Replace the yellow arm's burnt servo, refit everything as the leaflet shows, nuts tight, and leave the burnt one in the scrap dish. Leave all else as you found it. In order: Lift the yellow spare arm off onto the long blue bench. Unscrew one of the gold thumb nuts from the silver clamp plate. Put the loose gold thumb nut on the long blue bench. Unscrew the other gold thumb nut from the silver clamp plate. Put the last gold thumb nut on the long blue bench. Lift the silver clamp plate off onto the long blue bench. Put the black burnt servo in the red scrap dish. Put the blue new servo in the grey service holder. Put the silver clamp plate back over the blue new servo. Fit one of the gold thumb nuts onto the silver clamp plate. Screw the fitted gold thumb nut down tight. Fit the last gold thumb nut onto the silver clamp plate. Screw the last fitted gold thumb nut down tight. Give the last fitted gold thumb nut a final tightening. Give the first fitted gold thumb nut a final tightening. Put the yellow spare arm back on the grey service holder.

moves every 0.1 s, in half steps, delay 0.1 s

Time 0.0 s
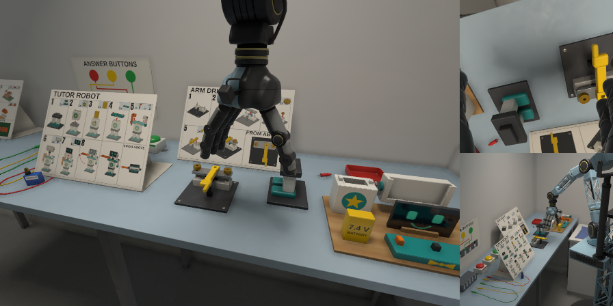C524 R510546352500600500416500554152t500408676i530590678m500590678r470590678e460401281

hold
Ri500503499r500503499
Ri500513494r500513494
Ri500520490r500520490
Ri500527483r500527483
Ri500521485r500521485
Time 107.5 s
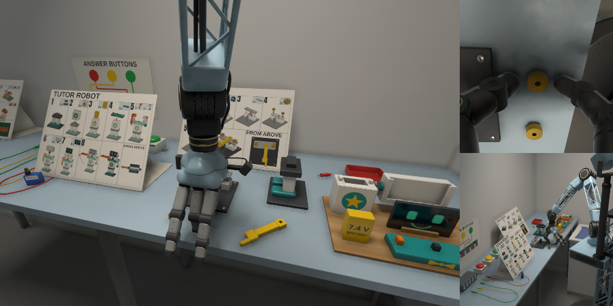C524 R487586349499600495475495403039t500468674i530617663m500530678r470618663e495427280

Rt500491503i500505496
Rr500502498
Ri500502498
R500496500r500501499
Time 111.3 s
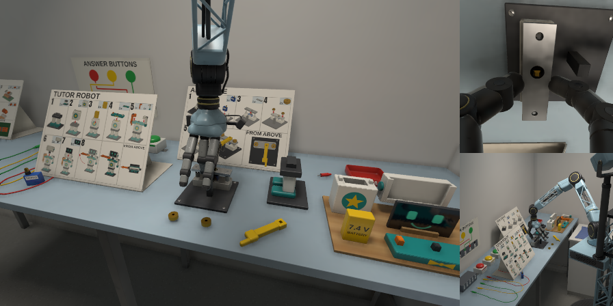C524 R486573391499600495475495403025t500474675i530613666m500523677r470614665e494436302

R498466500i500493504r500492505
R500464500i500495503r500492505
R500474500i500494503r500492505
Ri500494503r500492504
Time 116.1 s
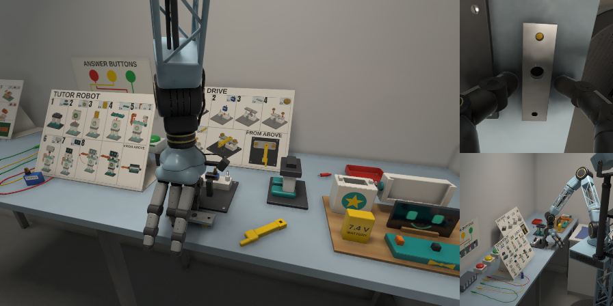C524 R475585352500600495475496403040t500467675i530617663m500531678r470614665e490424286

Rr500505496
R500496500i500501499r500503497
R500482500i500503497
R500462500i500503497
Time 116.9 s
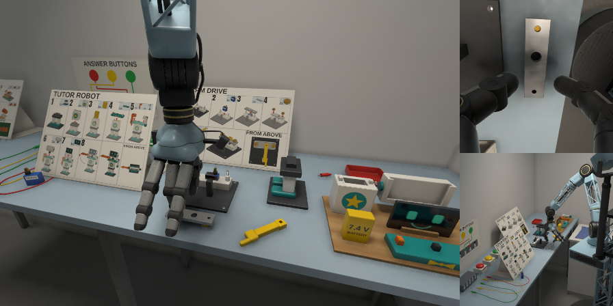C524 R475570353500600496475496403040t500467675i530623658m500531678r470625657e485417279

R517444569
R520468589
R523488600500500502500
R525496600500500502500e534552559
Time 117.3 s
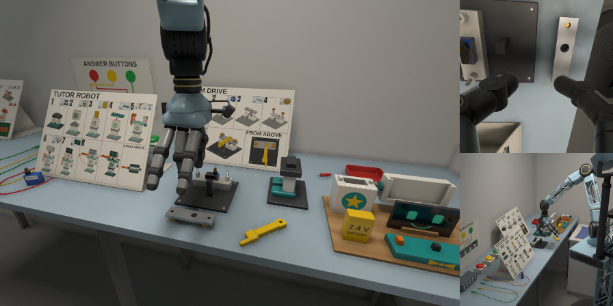C524 R479560368500600495475495403040t500467675i530622659m500531678r470625657e483416280

R525506598
R524520594
R515546567
R509566536
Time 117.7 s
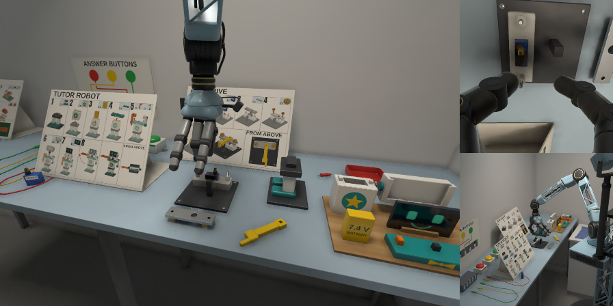C524 R484562388498600495475494403040t500467675i530622659m500531678r470625657e490428294

R504564513
R501552504
R498538500
R500528498
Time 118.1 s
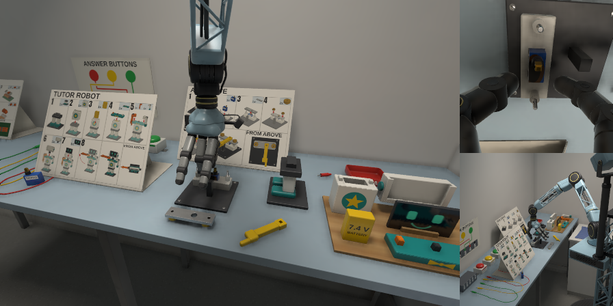C524 R485574391499600495475495403040t500467675i530622659m500531678r470625657e493436302

R500514500
R500504500500500500500
hold
hold
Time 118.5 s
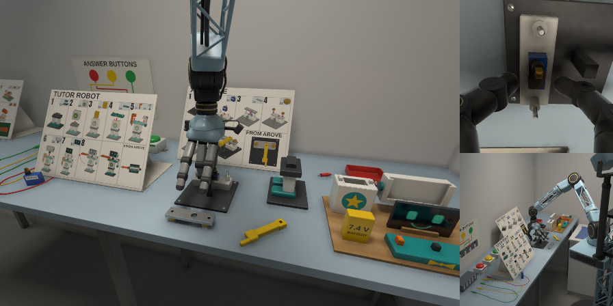C524 R485578391499600495475495403040t500467675i530622659m500531678r470625657e494438304

Rt500503500i500502498m500497500
R500500498t500506500m500494500
Rt500509500m500491500
Rt500511500i500503497m500489500
Rt500501500m500499500
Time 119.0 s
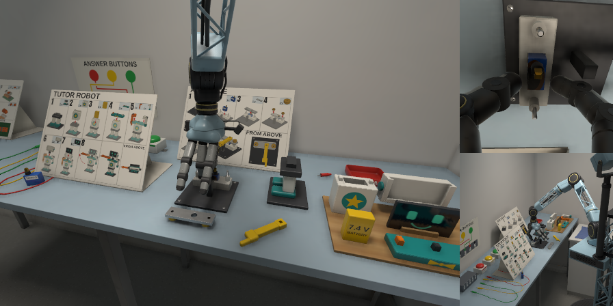C524 R485578391499600495475495403030t500472675i530621660m500525678r470625657e494438303

Rt500504499i500502498m500493498r500498502
Rt500501500i500504496m500499500r500500501
Rt500504501m500496501
Rt500500501m500499500
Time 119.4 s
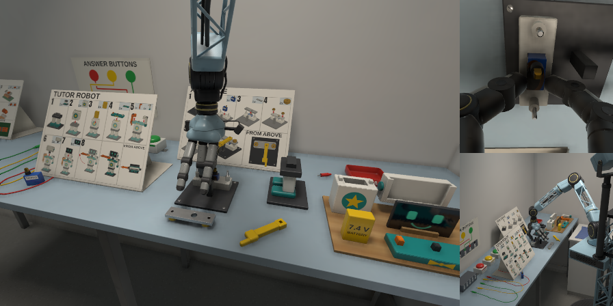C524 R485578391499600495475495403018t500477675i530620661m500519677r470624657e494438303

Rt500506498i500502498m500489496r500498502
Rt500512495i500498501m500480491r500495504
Rt500515493i500495504m500477489r500492507
R500490500i500494504m500478490r500492506
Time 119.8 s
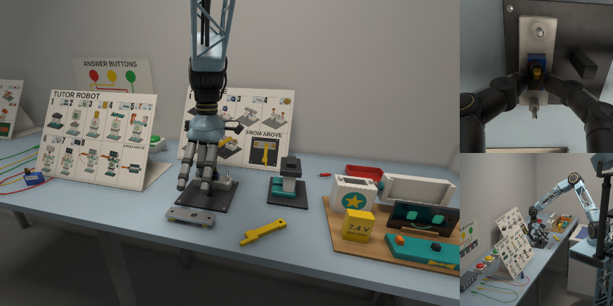C524 R485578391499600495475495403015t500479676i530618663m500517677r470621660e494438303

R500482500t500516494i500496503m500476490r500492506
R500476500i500498502r500492506
R500474500r500492505
R500462500
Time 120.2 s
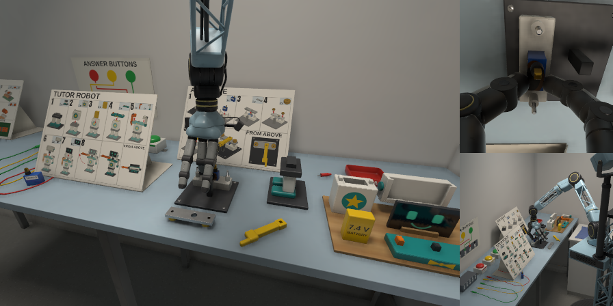C524 R485575391499600495475495403014t500480675i530608670m500517677r470611668e493436302

R500450500i500498501r500498501
R500450500i500496502r500495502
R498460500
R500478500i500496502r500495503
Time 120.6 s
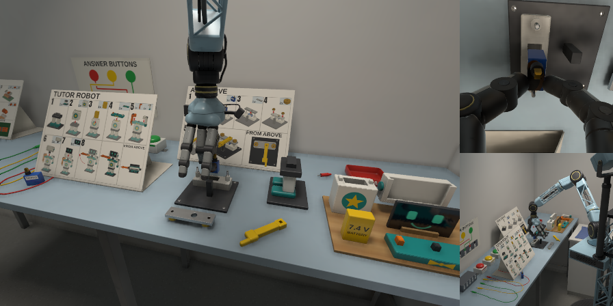C524 R485566391499600495475495403014t500480675i530606671m500517677r470605672e491431299

Ri500495503r500494503
hold
Ri500496502r500497501
R500496500i500498501r500498501
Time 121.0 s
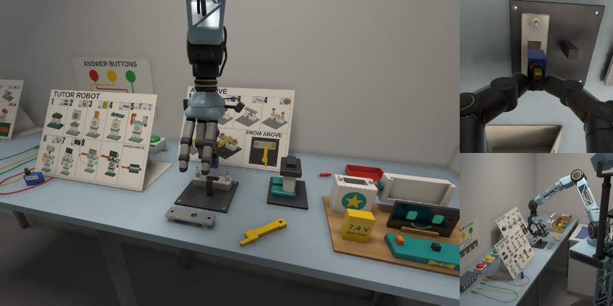C524 R485563391499600495475495403014t500480675i530602674m500517677r470598675e490430298

R502480500e501496490
R506458499500502500500i500499500
R529440496500508500500
R553434493500516500500
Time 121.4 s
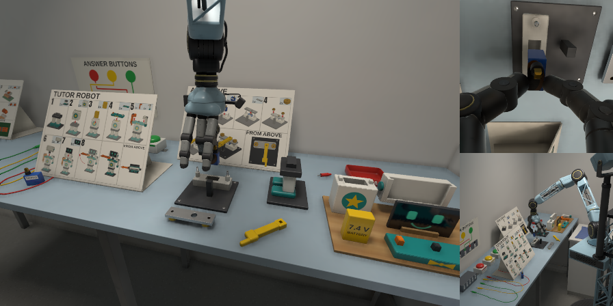C524 R485560391499600495475495403014t500480675i530599675m500517677r470595676e490429296

R580444492500522500500i500497501
R596462491500526500500
R606478490498528500500
R608488490498530500500
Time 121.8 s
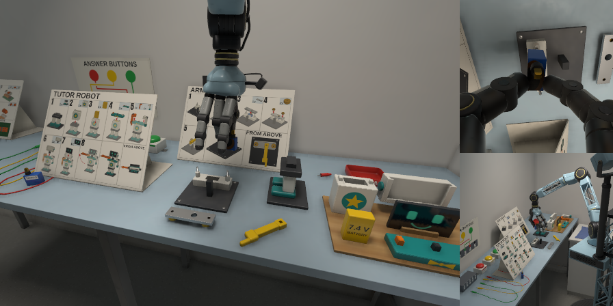C524 R501547389498600496460495408014t500480675i530596676m500517677r470595676e490426290

R609494488500530500500
R609496488500530498500
R610498489500530498500e527532497
R608500490500530498500e528536500
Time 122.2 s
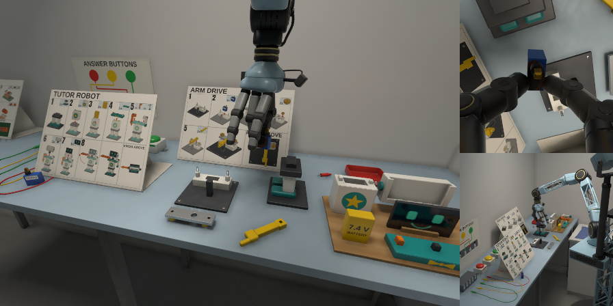C524 R521545387497600495443494418014t500480675i530595676m500517677r470595676e495431289

R609502488500530498500
R606502490500530498500
R606506490500530498500
R608508490500530498500
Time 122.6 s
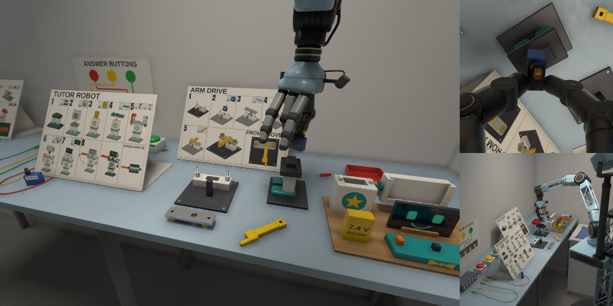C524 R547545385496600496425494435014t500480675i530595676m500517677r470595676e501439290

R609512488498530498500
R606518490498530498500
R604526492500530498500
R602532489501528496500
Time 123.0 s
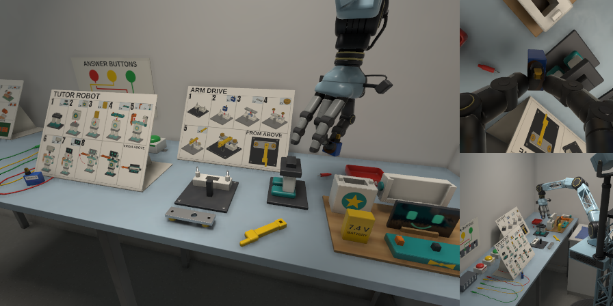C524 R570548382495600496412494453014t500480675i530595676m500517677r470595677e507452295

R596534489501526496500
R586532493500524498500
R567526495498518498500
R545518496499512496500
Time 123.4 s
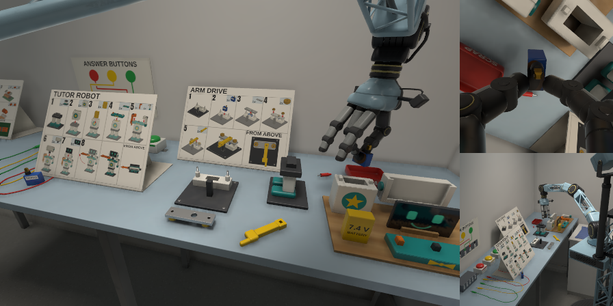C524 R589554380494600498405494469014t500480675i530595676m500517677r470595676e512470303

R520508499
R506502501500502498500
hold
hold
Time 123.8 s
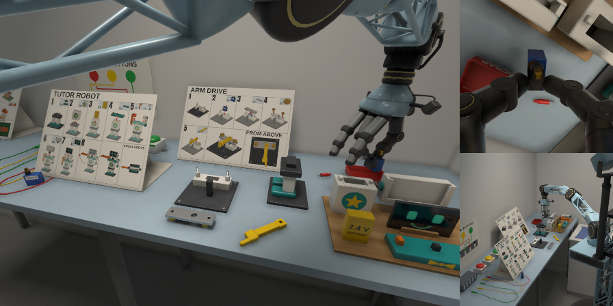C524 R597557379495600498403495477014t500480675i530595676m500517677r470595677e512477307

B501500500
B510500500
B525500500
B539500500
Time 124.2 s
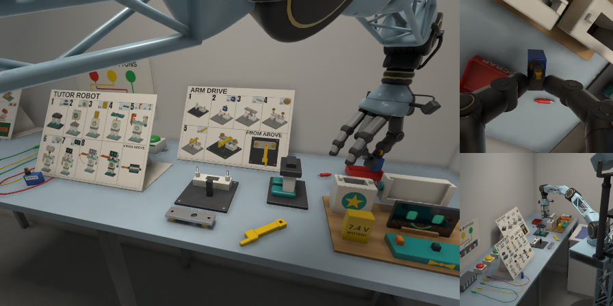C524 R598557380495600498403495477014t500480675i530595676m500517677r470595677e513477308

B547500500
R500498500 B548500500
B540500500
B526500500
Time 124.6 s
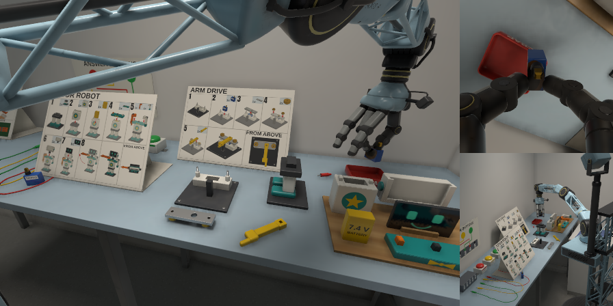C524 R608557396495600498403495477014t500480675i530595676m500517677r470595677e523477324

hold
hold
hold
R500500500
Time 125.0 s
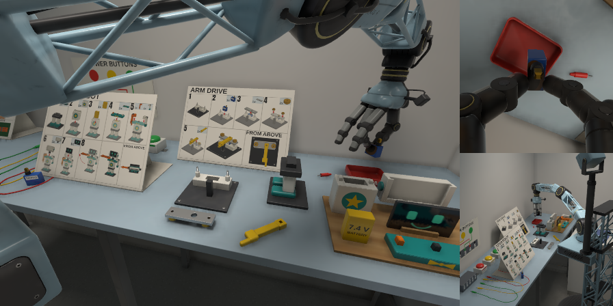C524 R611557402495600497403495477014t500480675i530595676m500517677r470595677e526477330

hold
hold
hold
hold
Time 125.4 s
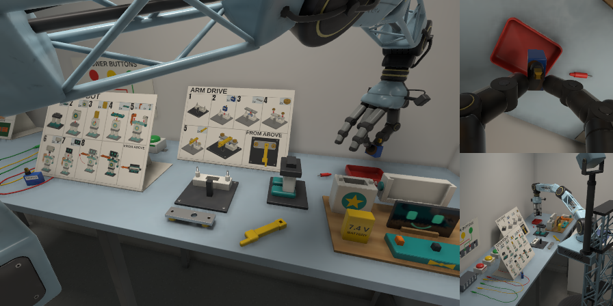C524 R611557402495600497403495477014t500480675i530595676m500517677r470595677e526477329

R504514503
R507534505
R509558509
R509568509
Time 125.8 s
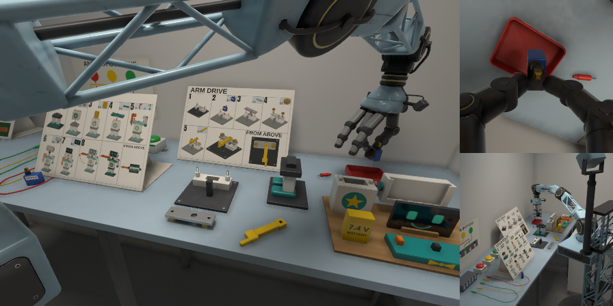C524 R612562403495600497403495477014t500480675i530595676m500517677r470595677e526480331

R505568507
R502560502
R500544500
R502530500
